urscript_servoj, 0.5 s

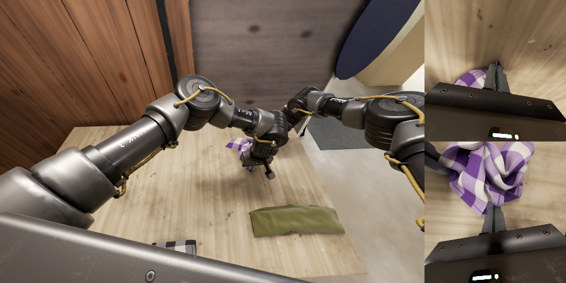R joints 88 14 -120 58 -49 28 21, 634 -136 846, -6 33 -94, 84 52 13, 2. L joints 88 -19 -117 68 -67 -2 16, 511 -84 837, 16 4 -99, -29 96 -1, 4. Torso joints 757. Base. Camera 125 14 1448, 63 12 -77, 18 -98 0
servoj([1.5313, 0.2422, -2.0880, 1.0194, -0.8519, 0.4963, 0.3587]) # right
rq_move(250) # right
servoj([1.5281, -0.3239, -2.0372, 1.1865, -1.1702, -0.0395, 0.2758]) # left
rq_move(245) # left
set_torso([0.757])
set_base([0.000, 0.000, 0.0000])

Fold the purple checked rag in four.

servoj([1.5666, 0.2722, -2.0455, 1.0828, -0.8988, 0.4550, 0.4455]) # right
rq_move(254) # right
servoj([1.5781, -0.2319, -1.9802, 1.3139, -1.1515, -0.0499, 0.2733]) # left
rq_move(255) # left
set_base([0.000, 0.000, 0.0005])
